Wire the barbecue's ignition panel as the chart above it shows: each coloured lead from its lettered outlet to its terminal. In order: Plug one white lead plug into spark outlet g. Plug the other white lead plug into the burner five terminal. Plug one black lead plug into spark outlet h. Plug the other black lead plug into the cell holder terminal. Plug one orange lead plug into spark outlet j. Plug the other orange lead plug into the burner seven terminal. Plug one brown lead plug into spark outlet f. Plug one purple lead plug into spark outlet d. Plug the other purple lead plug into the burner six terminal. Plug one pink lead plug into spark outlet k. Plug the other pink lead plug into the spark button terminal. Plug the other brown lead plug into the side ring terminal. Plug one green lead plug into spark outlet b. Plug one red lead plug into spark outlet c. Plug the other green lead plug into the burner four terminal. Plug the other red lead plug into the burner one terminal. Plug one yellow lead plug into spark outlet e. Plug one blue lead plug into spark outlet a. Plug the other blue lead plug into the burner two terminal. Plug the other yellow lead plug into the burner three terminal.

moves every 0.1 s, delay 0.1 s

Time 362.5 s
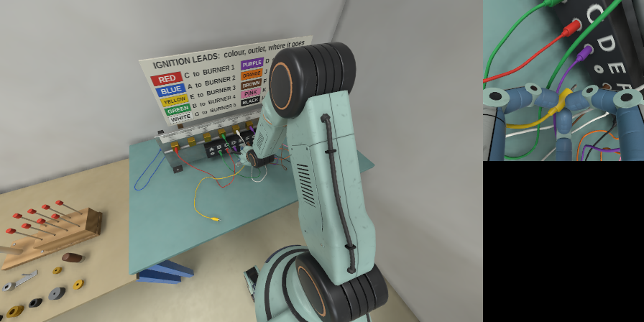C551 R502664387474573563566466567010t500485632i509506631m488508631e526538319

R503512530503502500500t500507496i495496496m508494495
R502505517t500508496i496497497m509493494
Rt500506497i498499500m506495496
Ri498499500
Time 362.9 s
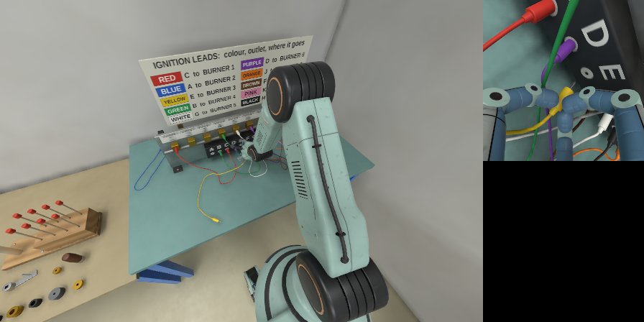C551 R503668398475572565567464565006t500486633i506503628m490509632e526543324

R499501500t500507496m506494495
hold
hold
hold
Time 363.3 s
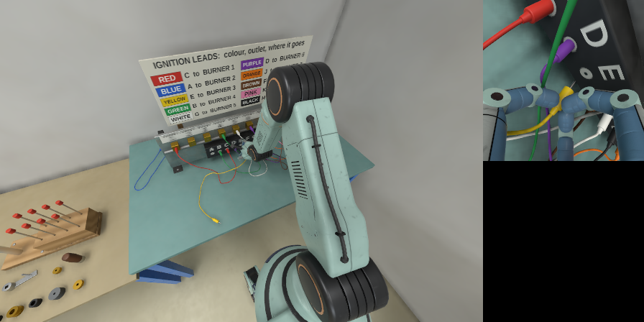C551 R503669398475572565567464565006t500486633i506503629m490509632e526543324

hold
hold
hold
hold
hold
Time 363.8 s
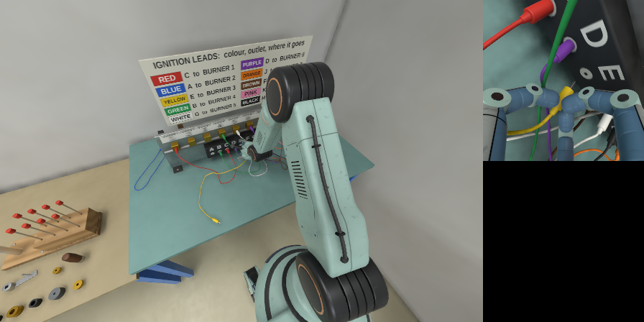C551 R503669398475571565567464565006t500486633i506503629m490509632e526543324

hold
hold
hold
hold
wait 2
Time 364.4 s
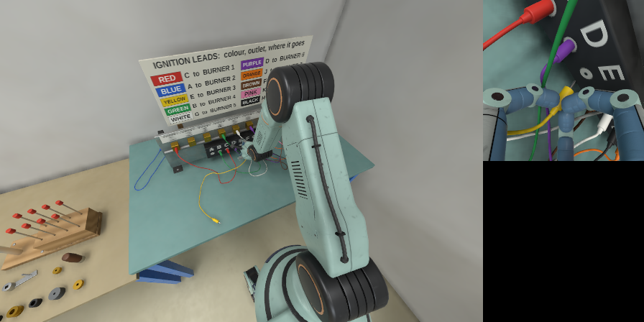C551 R503669398475571565567464565006t500487633i506503629m490509632e526543324

hold
hold
hold
R498499503502504497500
R496498504504508494500
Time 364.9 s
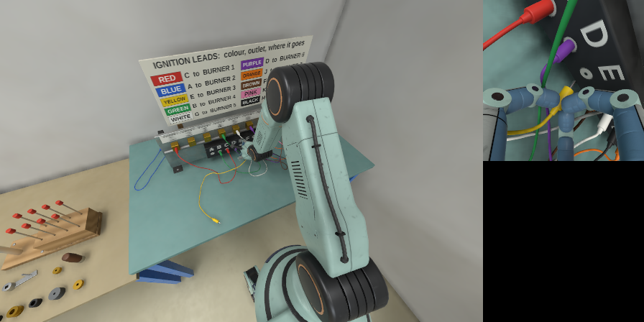C551 R503668398478571567568462563006t500487633i506503629m490509633e525543324

R495497504504510492500t500507496i497498499m506493495
R496497504503509492500t500508495i496498498m507492494
R497498505502506495500t500507496i497498499
R497500505t500508495i496498498m508492493
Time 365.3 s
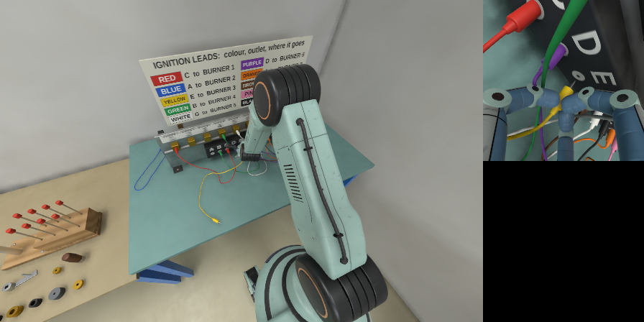C551 R502667400493569572570452553005t500487633i505503628m490509633e519544322

R497500505t500509494i496497498m509491492
R497499506t500510494i496497498
R497499506500500500500
R498499505m509491492
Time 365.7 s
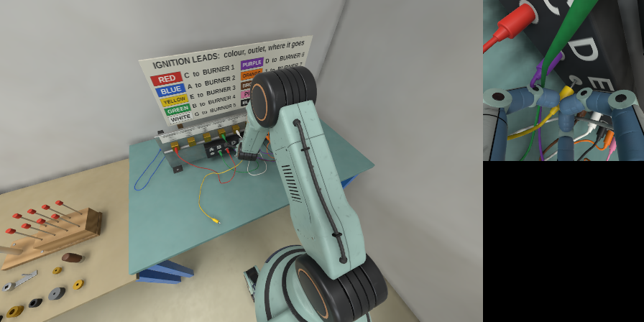C551 R501668402494569572570452553004t500487634i503502627m491509633e518545323

hold
hold
hold
R498498505506500501500
R497498506511499503500
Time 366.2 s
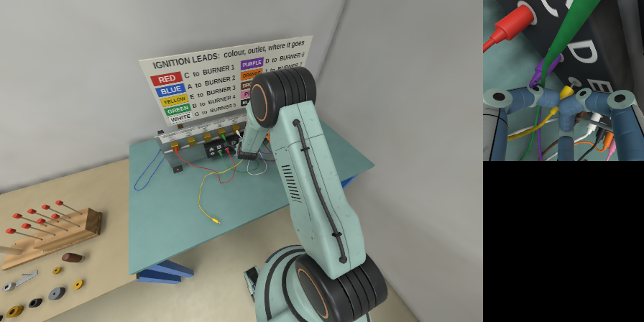C551 R501668402494569572570451552004t500487634i503502627m491509633e518545323

R497498506508499503500
R497498506
hold
R498499505i497498499m510491492
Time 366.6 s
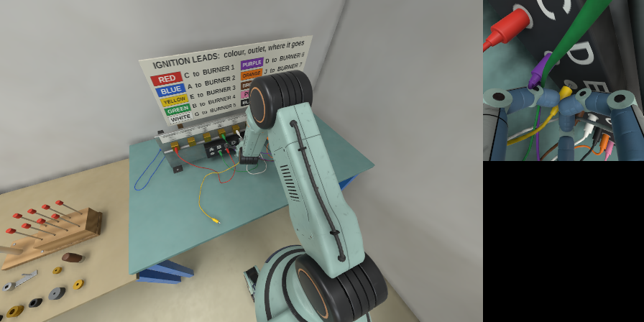C551 R500667403491562578570449549004t500487634i503502627m491510633e518547324

R498499505t500507494i500500501m506493494
R498498504t500501497i507504504m500497498
R498498503t500496498i512507505m495500499
R499499502502500501500t500496499i513507506m494500500
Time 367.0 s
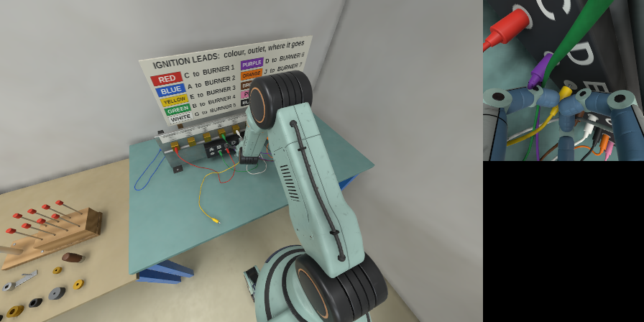C551 R500667403491562578570449549006t500486633i506503628m491510632e518547324

R501500499504497504500t500496499i508505503m493500500
R502500498507495508500t500497500i505503502
R502501497508493510500t500497500m499499500
R501501496508492510500t500498501
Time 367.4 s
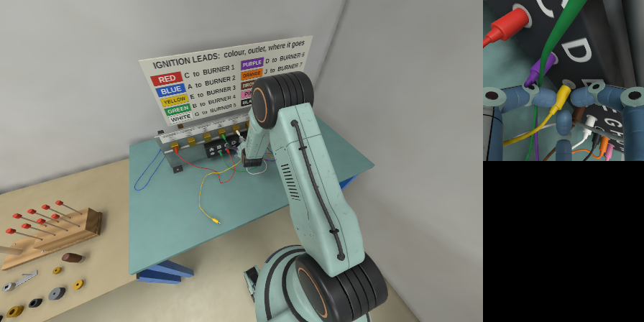C551 R501667403483555581571450549020t500483632i516509633m484509632e521550327

R501501495508492510500
R502501495508493510500m500500501
R502501496505495507500i499500500
Rt500500501
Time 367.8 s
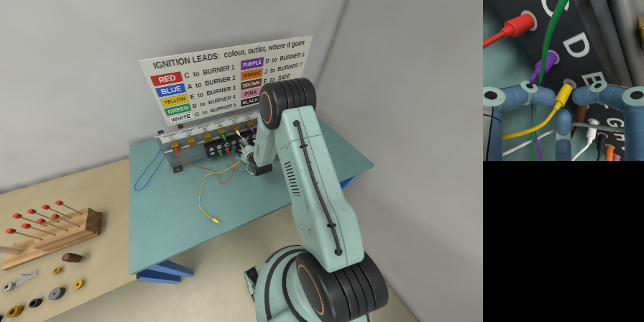C551 R501667401467543584573454551021t500481633i517510633m485509633e525555332

Rt500501500
Ri499500500
Ri499500500
Rt500501500i498500500
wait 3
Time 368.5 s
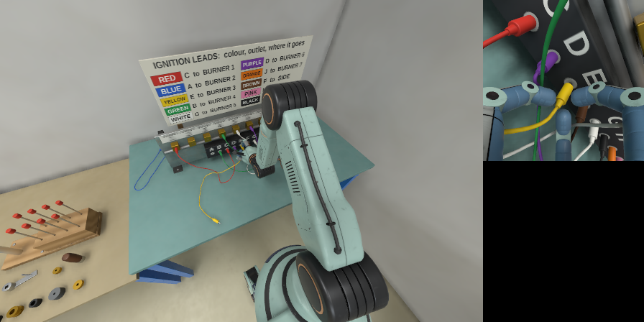C551 R501667401466542584573455552018t500483633i514509633m485509633e526555332

Ri500500499
Rt500505500i495497500m505497500
R500501499
Rt500505500i496497500m505497500
R500500501t500505500i495497500m505497500
R499500502t500505500i495497500m505497500
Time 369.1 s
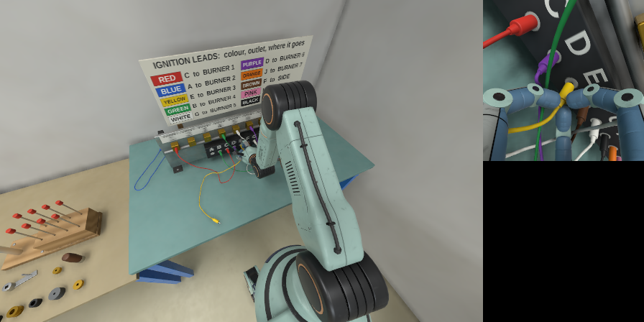C551 R501667401466542584573455552006t500488633i510506633m490506633e525555332

R499500502t500499500m501500500
R498500504t500503498i496498497m505497497
R498500506t500505496i494496495m508496494
R497499507t500506497m508496495
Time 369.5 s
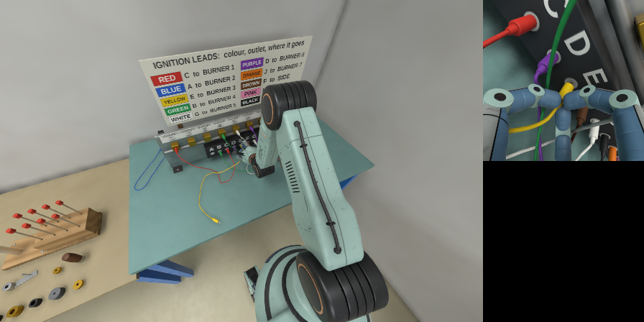C551 R501667401466542584573455552005t500488633i507504633m490505634e525555332

R497499509
R496500510i495497496
R496500510
R496500510
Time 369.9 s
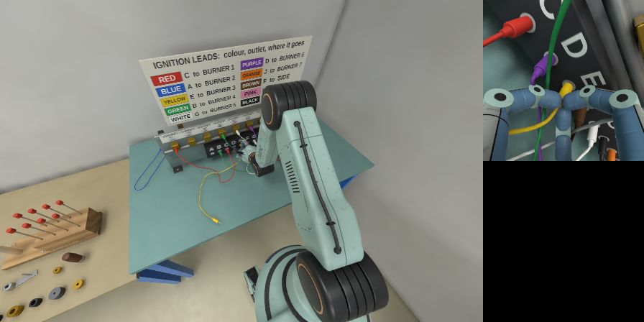C551 R500667403466542584573455552004t500489632i507504632m490505633e525555332

R496499510
R495499511
hold
hold
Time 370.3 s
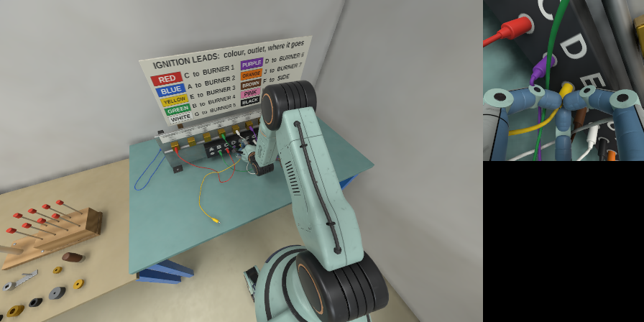C551 R500667403466543584572455552004t500489632i507504632m490505632e525555333

R498500505t500504498i496498497m506497497
R500500501t500500499i501500499m502499499
R500500499t500494500i507504500m495503500
R500500498
R501498497t500491501i509505501m492505500
